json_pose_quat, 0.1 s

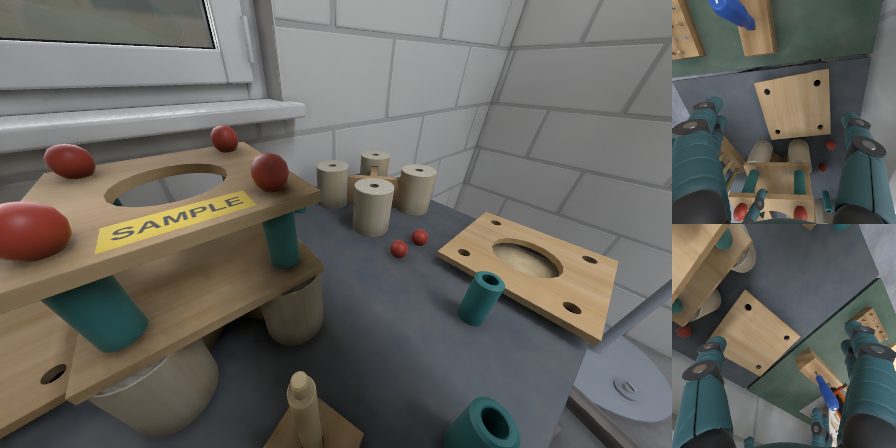R 417 132 253, -10 7 -99, -66 74 11, 126, tips 0 -75 146, 12 74 147, -12 74 147. L 557 238 257, -9 4 -100, 94 -31 -10, 126, tips 0 75 146, 12 -74 147, -12 -74 147. Base. Head -46 34. Camera 169 -63 303, 58 -59 -57, -72 -70 0
{"right": {"position": [0.417, 0.132, 0.253], "rotation": [0.032, 0.355, -0.933, -0.049], "gripper": 0.126, "thumb": [0.000, -0.075, 0.146], "index": [0.012, 0.074, 0.147], "middle": [-0.012, 0.074, 0.147]}, "left": {"position": [0.557, 0.238, 0.257], "rotation": [0.043, -0.810, -0.584, 0.023], "gripper": 0.126, "thumb": [0.000, 0.075, 0.146], "index": [0.012, -0.074, 0.147], "middle": [-0.012, -0.074, 0.147]}, "base": [0.000, 0.000, 0.000], "head": [-0.797, 0.601]}

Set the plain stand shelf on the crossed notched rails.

{"right": {"position": [0.417, 0.131, 0.201], "middle": [-0.012, 0.073, 0.147]}, "left": {"position": [0.558, 0.239, 0.204], "rotation": [0.042, -0.810, -0.584, 0.023]}}
